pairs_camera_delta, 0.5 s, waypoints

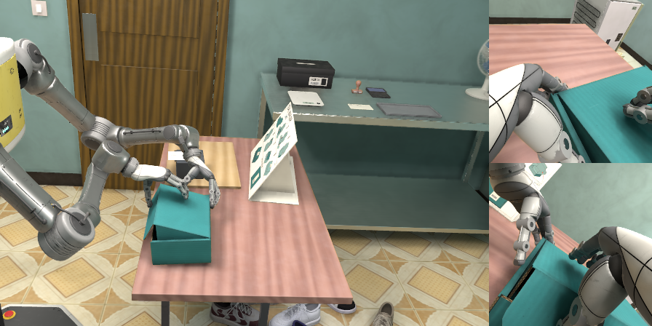R -249 112 1503, 29 84 45, 96 -28 -8, 104, tips 9 -10 132, 25 110 136, 6 112 135, -12 113 132. L -168 120 1581, -31 91 -28, -95 -31 4, 104, tips 9 12 132, 24 -113 134, 6 -113 135, -11 -113 132. Base. Camera 922, 8 -89 -45

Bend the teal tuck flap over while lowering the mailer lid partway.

R: position x=+2 y=+0 z=+1 rotation rx=+0.1 ry=+0.4 rz=-0.3 grip=-3 thumb thumb_x=+1 thumb_y=+5 thumb_z=+1 index index_x=+0 index_y=+3 index_z=-1 middle middle_x=+0 middle_y=+0 middle_z=+0 ring ring_x=+0 ring_y=+0 ring_z=+0 | L: position x=+11 y=-10 z=-7 rotation rx=-0.3 ry=-0.2 rz=-0.8 grip=-18 thumb thumb_x=+1 thumb_y=-9 thumb_z=+3 index index_x=+2 index_y=+7 index_z=+2 middle middle_x=+0 middle_y=+5 middle_z=+1 ring ring_x=+0 ring_y=+0 ring_z=+0 | base forward=+0 left=+0 turn_left=+0.0
